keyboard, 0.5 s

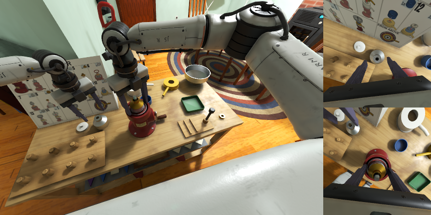R -106 362 296, 0 100 0, 71 0 71, 80. L -330 426 303, 0 100 0, 66 0 75, 75. Base. Head -15 52. Camera 520, 0 78 62, 100 0 0

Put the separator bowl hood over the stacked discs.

R> x3 L> z17
